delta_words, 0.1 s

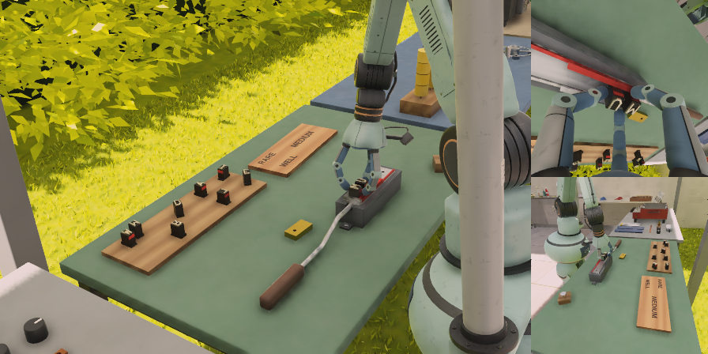R 172 668 1174, -13 97 -20, -55 -24 -80, 38, tips 0 -27 146, 24 14 146, -23 13 146. Base. Camera 745, -3 48 88, 100 5 0

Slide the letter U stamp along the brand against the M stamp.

R left 7 near 10 tipaway 0 close 1t500500500i501500500m500500499 B500500500
